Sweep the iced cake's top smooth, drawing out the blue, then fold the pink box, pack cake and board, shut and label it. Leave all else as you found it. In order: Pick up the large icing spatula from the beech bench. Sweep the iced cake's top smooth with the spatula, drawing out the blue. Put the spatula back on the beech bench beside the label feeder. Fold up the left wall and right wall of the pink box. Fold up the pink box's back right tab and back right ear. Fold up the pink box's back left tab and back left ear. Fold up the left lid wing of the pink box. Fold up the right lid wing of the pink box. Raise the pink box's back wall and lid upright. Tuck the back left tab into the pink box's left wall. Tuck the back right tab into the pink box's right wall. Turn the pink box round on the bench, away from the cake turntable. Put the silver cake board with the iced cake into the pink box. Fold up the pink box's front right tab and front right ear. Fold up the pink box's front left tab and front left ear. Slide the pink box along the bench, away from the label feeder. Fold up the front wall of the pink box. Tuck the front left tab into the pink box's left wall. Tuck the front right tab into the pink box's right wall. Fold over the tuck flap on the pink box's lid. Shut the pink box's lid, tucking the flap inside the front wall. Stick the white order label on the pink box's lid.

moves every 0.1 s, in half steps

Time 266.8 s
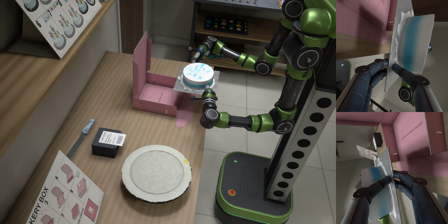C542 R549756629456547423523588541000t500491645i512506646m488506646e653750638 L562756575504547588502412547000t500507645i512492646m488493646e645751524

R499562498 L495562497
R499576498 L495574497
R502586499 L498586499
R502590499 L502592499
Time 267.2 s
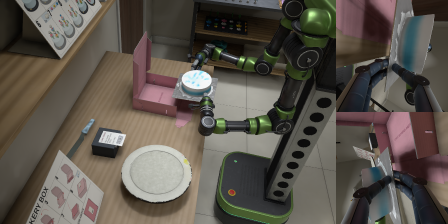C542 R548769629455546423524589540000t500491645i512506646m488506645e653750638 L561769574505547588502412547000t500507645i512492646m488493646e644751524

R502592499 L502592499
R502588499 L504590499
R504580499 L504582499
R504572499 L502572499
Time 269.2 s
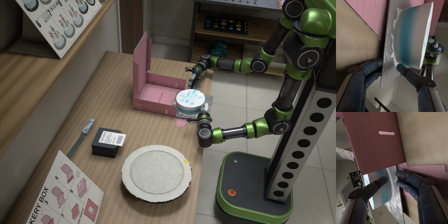C542 R548794631460558429528582550017t500482646i512516645m488516646e647749641 L561794573503558581502419558020t500518645i512481646m488482646e641751524

R505506511509500494500i500505502 L497502488490500501500
R505504511507500494500i500506502m500505502 L496502486492500500500i500498500
R505504513 L498500484
R505504513i500506502 L498500484
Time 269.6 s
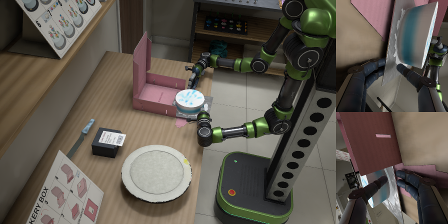C542 R549794633462561431530579554018t500482646i512517646m488517646e647749641 L560794571503562579502421562019t500519645i512482646m488483646e641751524

Rm500505501 L499500488
R505504505i500506502m500505501 Li500497501
Ri500506502
Lm500500501
hold
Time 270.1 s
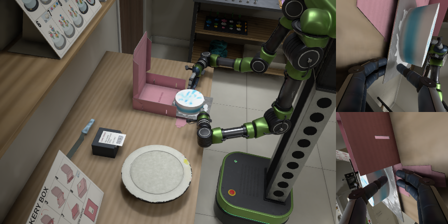C542 R549794634462562431530579554018t500482646i512517647m488517647e647749641 L560794570503562578502421562019t500519645i512482647m488482647e640751524

Ri500506502
R506498500t500506500i500497501m500497501 Lm500501500
R512486499502500499500i500495500m500496500
R535480485505498497500t500506500i500494500m500495500 Lm500501499
R570482459511492495500t500506499i500493499m500493499
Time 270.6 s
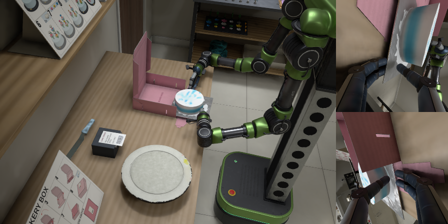C542 R551793634462563432530578555009t500487646i512514647m488514647e649749640 L560794570503562578502422562019t500519645i512482647m488482647e640751524

R591492437513484495500t500506500i500494500m500494500
R592500424515480494500t500506500i500494500m500495500
R574506433513482493500i500494500m500495500 L502500499498500501500
R548512454t500501499i500498499m500499499 L502500499494500502500
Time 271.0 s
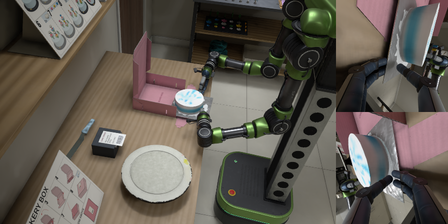C542 R565792623471569434528572564000t500494646i512507647m488508647e662751632 L560794570503562578503422562019t500519645i512482647m488482647e640751524

R525514475503494497500t500507497i500494497m500494498 L502500501488498501500
R510516491t500514493i500489495m500489495 L502500501486498502500m500501499
R503514497t500520489i500484492m500484493 L502500501484500500500i500497501m500502499
R502512499t500513493i500489495m500489495 L502500501485500500500
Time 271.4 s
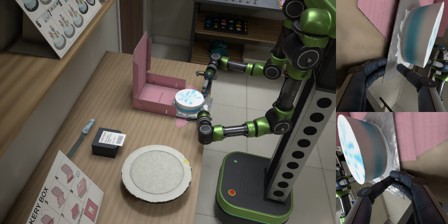C542 R568795620473571435527571565000t500498644i512503646m488504645e664751631 L560795570502568573503427568020t500519645i512481647m488482647e642751524

R502510499t500506497i500494498m500495498 L502500499488500501500
R502508499t500499500i500500501m500501500
R502506499t500499500i500501500 L501498498496500501500i500498500
Ri500500499m500501500 L501498498496500499500m500503499
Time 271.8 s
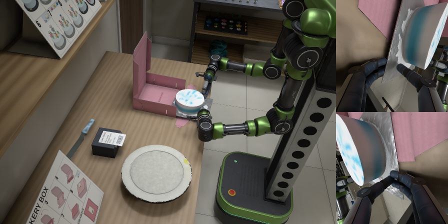C542 R568797620473571434527571565000t500496644i512504646m488504645e664751631 L560795570502572569503431572020t500519645i512481647m488482647e643751524

L501498496496500499500
L499498496494500500500m500504499
L498498494494500500500i500499500
L498498494494500500500m500504498
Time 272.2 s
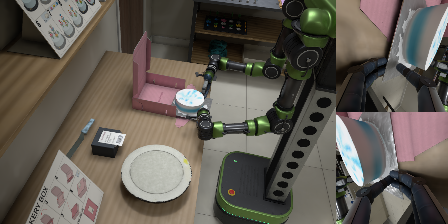C542 R568797620473571435527571565000t500496644i512504645m488504645e664751631 L560795569502574567503433574021t500519645i512480647m488481647e643751524

L500498494494500500500m500505498
L501498496494500502500
L501498496494500502500
L501498496494500502500i500501500
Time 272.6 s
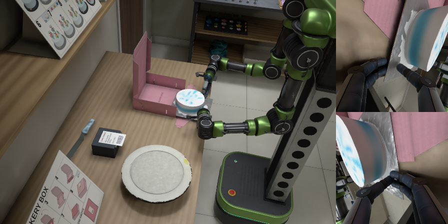C542 R568797620473571435527571565000t500496644i512504645m488504645e664751631 L559795569502576565503435576020t500519645i512481647m488482647e643751524

L501498496494500500500
L501498496494500500500m500505498
L499498496494500500500i500502500
L499498496494500500500
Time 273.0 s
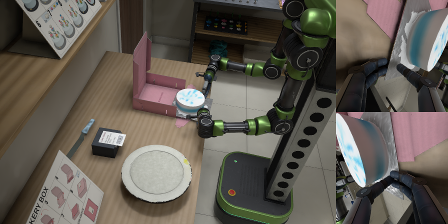C542 R568797620473571435527571566000t500496644i512504645m488504645e664751631 L559795568502579562503438579019t500519645i512482647m488483646e643751524

L501498496494500500500
L501498496494500502500
L501498496
Lm500499501
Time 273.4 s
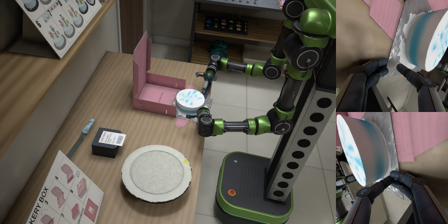C542 R568797620473571435527571566000t500496644i512504645m488504645e664751631 L559795567502581559503441581017t500519645i512483647m488486645e643751524

Lm500497501
hold
hold
R508482500 L497484482
R516464500t500501500 L490466468t500504500i500496500m500495501
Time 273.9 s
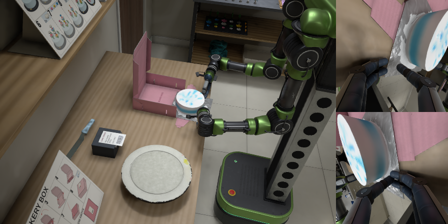C542 R569796620474571435527571566000t500496644i512505646m488505645e664751631 L559794566502581559503441581018t500519645i512483647m488484646e643751524

R530462494503500497500t500491502i500509502m500509502 L462444464
R540472487511498493500t500478503i500524503m500524503 L433430474498500501500
R546484480518498489500t500467502i500529502m500530502 L409424484489502505500m500498500
R548490477523498486500t500474500i500529499m500523500 L401424495478506510500
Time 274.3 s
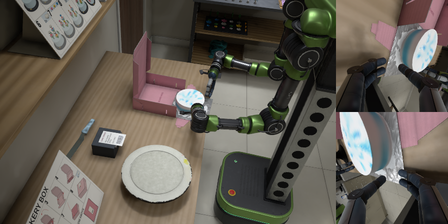C542 R575791618477576439529565570037t500473647i512526648m488527648e670751629 L547783561501583556504444582026t500522645i512479647m488479647e634751523

R547492473527498483500t500479498i500519498m500519498 L395430511467508515500
R548492471528498480500t500489499m500510499 L393438526461508518500
R545494466528498480500 L394452544458508521500
R540494463528500482500 L395464558458510521500
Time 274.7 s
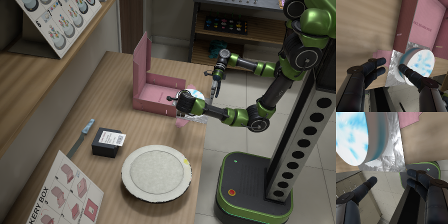C542 R582791613487587453535549580065t500458646i512541646m488540647e677750626 L529774565495593537514464592027t500522645i512479647m488479647e616749524

R536496457528500482500 L396476570458510521500
R532496455528500482500 L398482576458510523500
R527500452528498482500 L398484578458510523500
R522502449528498482500 L406492574460508523500
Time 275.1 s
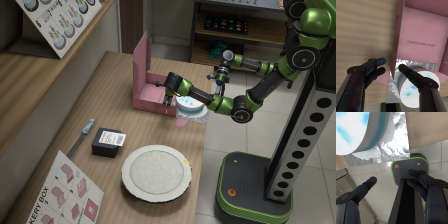C542 R588791606497595468539531587066t500458646i512541646m488540647e682750628 L511772577485598514522490597027t500522645i512479647m488479647e599742532

R517504446528498482500 L433522553471506516500
R511506446528498480500 L466558527t500496500i500505500m500504500
R500510446528498480500 L490574509t500495500m500505500
R492514446528500482500 L500568500t500495500i500505500m500505500
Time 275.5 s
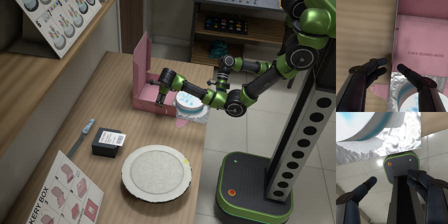C542 R589792598508598485540511591066t500458646i512541646m488540647e678750631 L504780582480598505524500597020t500519646i512483647m488482647e593738537

R483518451525500485500 L501544498t500495500i500506500m500505500
R476518457520500489500 Lt500495500i500505500m500505500
R476516473 Lt500495500i500505500m500505500
R478512487505500497500 L504502499t500495500i500506500m500505500
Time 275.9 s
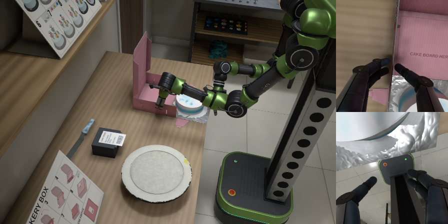C542 R585795591514599495540498592066t500458646i512541646m488540647e668751631 L504785582480598505524500597009t500513646i512488647m488487647e594739537

R481510499 Lt500495500i500506500m500505500
R482508503 Lt500495500i500506500m500505500
R483504505 Lt500495500i500505500m500505500
R485504504 Lt500499500i500501500m500501500
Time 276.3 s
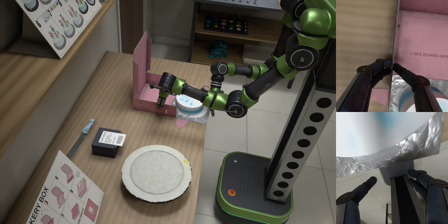C542 R582797592515599496540498591066t500458646i512541646m488540647e665751630 L505785582480598505524500597000t500509646i512493648m488492647e594739537

R486502504 Lt500492496i500507496m500506497
R488500503 Lt500484491i500513493m500512494
R493500504 L502502499t500479488i500517491m500516492
L502504499
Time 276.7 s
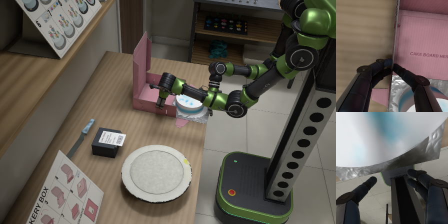C542 R580797592515599496540498591066t500458646i512541646m488540647e663751630 L505785582480598505524500597000t500507644i512494646m488494646e594739537

L502504499i500517492
R500498500
hold
hold
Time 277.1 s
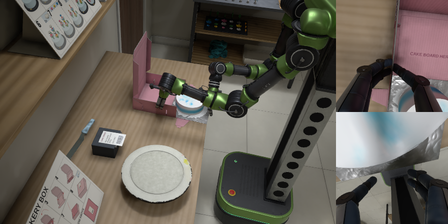C542 R580797592515599496540498591066t500458646i512541646m488540647e663751630 L505785582480598505524500597000t500507644i512494646m488494646e594739537

hold
R502500499
hold
R502500501
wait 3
R500502500
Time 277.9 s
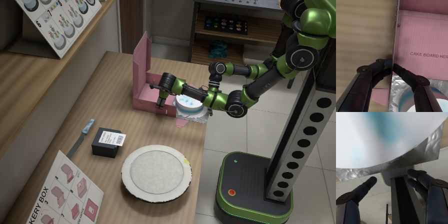C542 R580797593515599496540498591066t500458646i512541646m488540647e663751630 L505785582480598505524500597000t500507644i512494646m488494646e594739537

R496504501502500499500
R494504500
R490502501
R483500505
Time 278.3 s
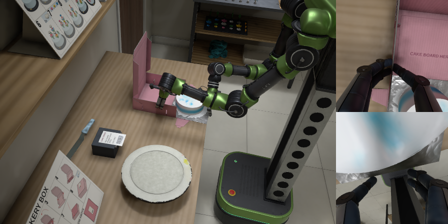C542 R579798593515599497540497591065t500458646i512541646m488540647e662751629 L504785582480598505524500597000t500507644i512494646m488494646e594739537

R475500508
R464500511
R456500515
R443500519502502501500
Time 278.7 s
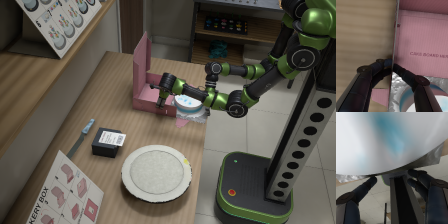C542 R577798593518598496537497593065t500459646i512542646m488540647e658751629 L505785582479598505524500597000t500507644i512494646m488494646e594739537

R428500525
R415500530
R495504503500502500500i500497501 L493506504 B500500500
L489510505499500498500
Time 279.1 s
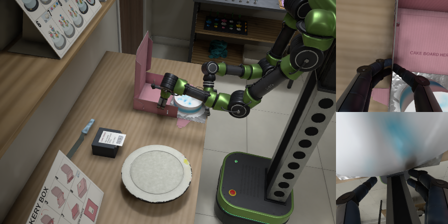C542 R576798594521598496531497595066t500459646i512543646m488540647e652750628 L506785581479598505524500597000t500507644i512494646m488494646e594739537

Rt500499499 Li500518491
Ri500496500
Ri500499500
R495500503503512505500i500501500
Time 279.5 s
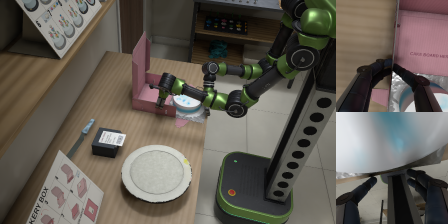C542 R576798594521598495533498594064t500458645i512539647m488540647e655751628 L504785582479598505524500597000t500507644i512494646m488494646e594739537

R498498507507518511500t500498500 L502504499
R497496511510522514500 L502506499
R492496510 L502508499
R486498510
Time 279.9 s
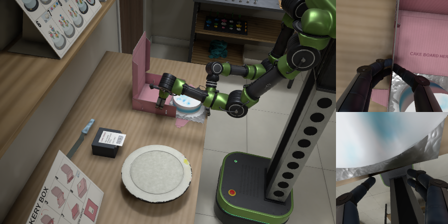C542 R577798594516599497539496592068t500455645i512540647m488540647e659751629 L504785582479598505524500597000t500507644i512494646m488494646e594739537

R484498508503508505500t500502501
Rt500503501
hold
Rt500504500 L504508499
hold
R486500508t500504500
R492498502501510504500t500505500
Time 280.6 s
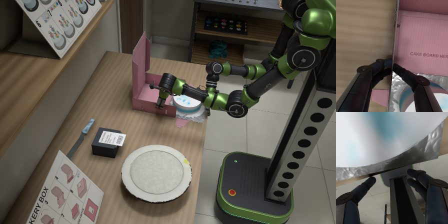C542 R577798594516599497539496592067t500456646i512540647m488540647e659751629 L504785582479598505524500597000t500507644i512494646m488494646e594739537

R503498497
R505498495499510504500
hold
hold
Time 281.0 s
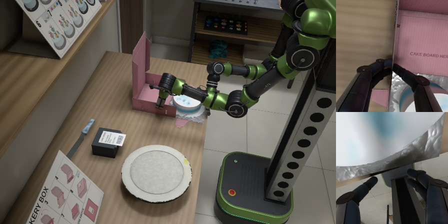C542 R577798593514599496542498591063t500460646i512540647m488540647e661751629 L504785582479598505524500597000t500507644i512494646m488494646e594739537

hold
Rt500498500
hold
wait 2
R504498499499496498500t500499500
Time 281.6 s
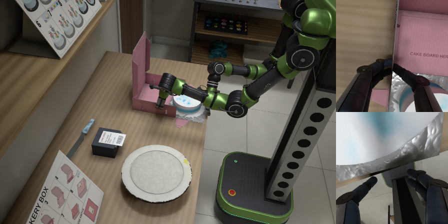C542 R577798593513599496543498590065t500459646i512540647m488540647e661751629 L504785582479598505524500597000t500507644i512494646m488494646e594739537

R508496500499492498500
R506496500
R500496500
R494498502
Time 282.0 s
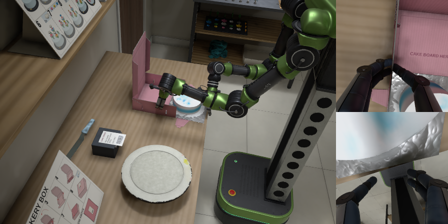C542 R578797593514599496540498592065t500458646i512540647m488540647e661751629 L504785582479598505524500597000t500507644i512494646m488494646e594739537

R488498503
R486500504
R485500504
R485500504
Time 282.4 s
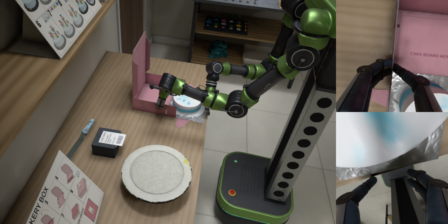C542 R576797594515599496540498592065t500458646i512540647m488540647e659751629 L504785582479598505524500597000t500507644i512494646m488494646e594739537

R485498506
R483498506
R483498506
R481500507500500500500
